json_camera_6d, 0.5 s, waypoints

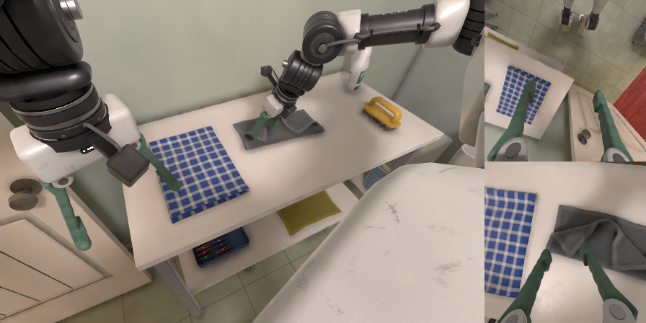R 67 -111 759, -28 39 88, 73 -51 46, 62. L -165 67 345, 0 67 74, -73 50 -46, 124. Camera 1418, 0 -67 -74
{"right": {"position": [0.067, -0.111, 0.759], "rotation": [-0.626, -0.767, 0.143, 0.728, -0.509, 0.459], "gripper": 0.062}, "left": {"position": [-0.165, 0.067, 0.345], "rotation": [0.678, 0.543, -0.495, -0.735, 0.502, -0.456], "gripper": 0.124}}

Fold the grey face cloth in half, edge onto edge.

{"right": {"position": [0.068, -0.085, 0.800], "rotation": [-0.649, -0.749, 0.135, 0.705, -0.525, 0.476], "gripper": 0.062}, "left": {"position": [-0.165, 0.067, 0.345], "rotation": [0.679, 0.543, -0.495, -0.734, 0.502, -0.456], "gripper": 0.124}}
